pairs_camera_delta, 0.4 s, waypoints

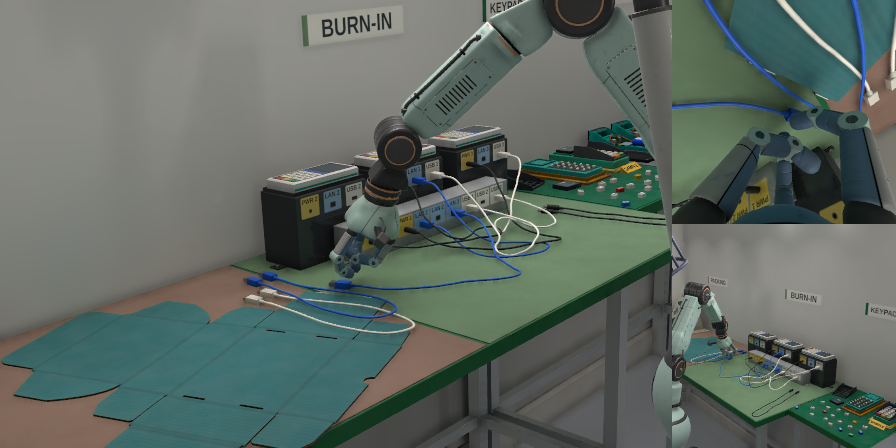R 34 90 1563, -26 88 40, -88 -39 28, 24, tips 0 27 100, 14 8 133, -15 8 133. Base. Camera 1338, -6 -96 -27

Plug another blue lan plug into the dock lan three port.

position x=+1 y=+17 z=+1 rotation rx=+0.0 ry=-0.5 rz=-0.1 grip=-1 thumb thumb_x=+0 thumb_y=+0 thumb_z=-2 index index_x=+0 index_y=+0 index_z=+0 middle middle_x=+0 middle_y=+0 middle_z=+0 | base forward=+0 left=+0 turn_left=+0.0
